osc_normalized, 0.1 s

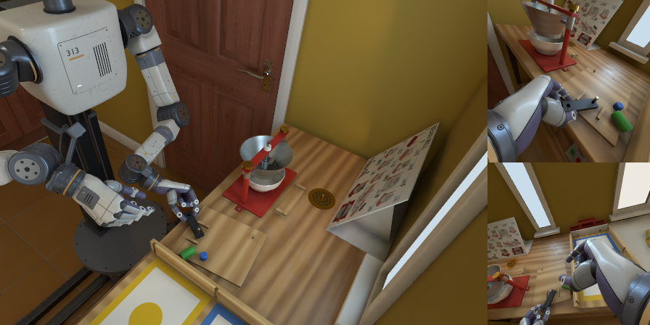R 560 -222 1115, 26 72 -65, 94 -34 0, 18, tips 15 24 124, 15 70 125, 6 43 74, -10 40 66, -22 39 60. L 530 -55 866, 70 -30 -64, -40 -92 0, 10, tips 15 -30 124, 15 -65 124, 7 -44 64, -10 -41 57, -22 -41 52. Base. Camera 960 -500 1686, -36 63 -69, 83 55 8

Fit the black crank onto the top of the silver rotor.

[0.000, 0.000, 0.000, 0.000, 0.000, 0.000, 0.63, 0.000, 0.000, 0.000, 0.000, 0.000, 0.000, 0.000, 0.000, 0.000, 0.000, 0.000, 0.000, 0.000, 0.000, 0.000, 0.013, 0.031, 0.104, 0.001, 0.002, -0.048, 1.00, -0.001, 0.034, 0.016, -0.003, -0.034, 0.016, 0.000, 0.000, 0.000, 0.000, 0.000, 0.000, 0.000, 0.000, 0.000, 0.000, 0.000, 0.000]
